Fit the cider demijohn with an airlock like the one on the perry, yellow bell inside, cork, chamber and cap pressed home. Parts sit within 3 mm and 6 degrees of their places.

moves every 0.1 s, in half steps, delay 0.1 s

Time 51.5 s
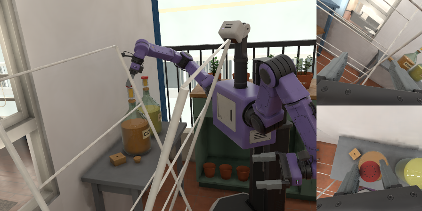C518 R448591634455589498496500600046e531572686 L567629455403513522516462591094e591552478

R500518500
R500520500
R499520499
R496520502
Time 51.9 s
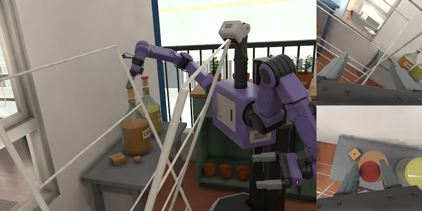C518 R448594634455589498496500600046e531574687 L567629455403513522516462591094e591552478

R496518502
R494520503
R494520503
hold
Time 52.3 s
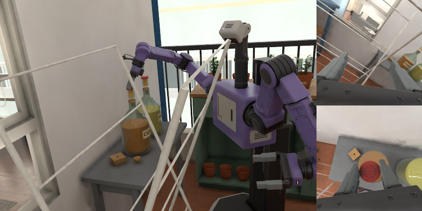C518 R448595634454589498496500600046e531574688 L567629455403512522516461591094e591552478

hold
R496512502
R499504501
R500500500
R501496501
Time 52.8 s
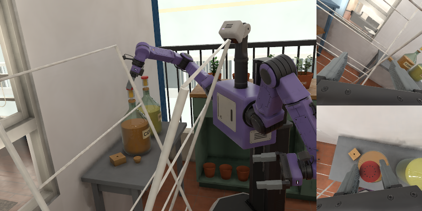C518 R448595634455589498496500600046e531574688 L567629455403513522516461591094e591552478

hold
hold
hold
R501496501500500500524
hold
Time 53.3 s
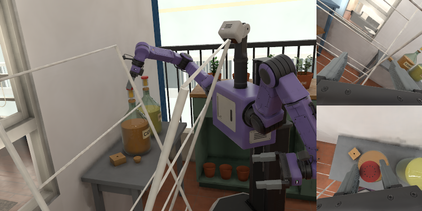C518 R448595634455590498496500600046e531574688 L567629455403513522516461591094e591552478

hold
hold
R506494500500500500524
R517480499
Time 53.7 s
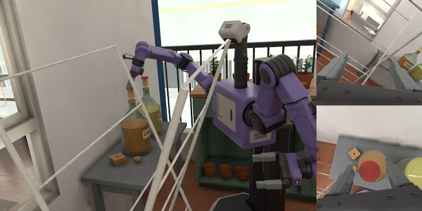C518 R448594634455589498496500600070e531574688 L567629455403513522516462591094e591552478

R537458501
R557438503e522486506
R572426503e522492509
R582422504e516498509
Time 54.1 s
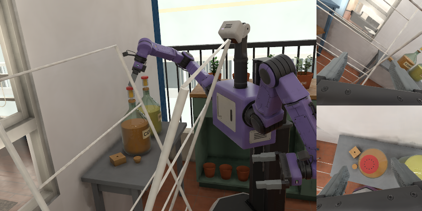C518 R453588634455589498496500600094e534572688 L567629455403513522516462591094e591552478

R578428503e510500507
R564440504e509496502
R543460501e506494500
R521480500
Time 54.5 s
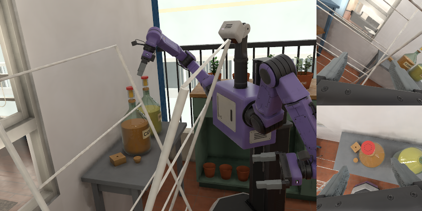C518 R466575635455589498496501600094e537572690 L567629455403513522516462591094e591552478

hold
hold
hold
hold
